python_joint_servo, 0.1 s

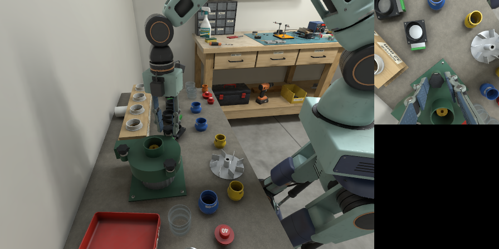R joints 15 36 31 99 -22 51 -60, 530 68 146, -1 1 -100, -100 10 1, 40. Torso joints 377. Base. Camera 356 551 505, 18 -80 -57, -98 -21 -2
arm.servo_j([0.270, 0.634, 0.535, 1.735, -0.387, 0.887, -1.044])
arm.gripper.move(0.040)
torso.move(0.377)
base.move(0.000, 0.000, 0.000)

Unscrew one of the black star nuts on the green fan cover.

arm.servo_j([0.190, 0.607, 0.422, 1.740, -0.298, 0.861, -0.650])
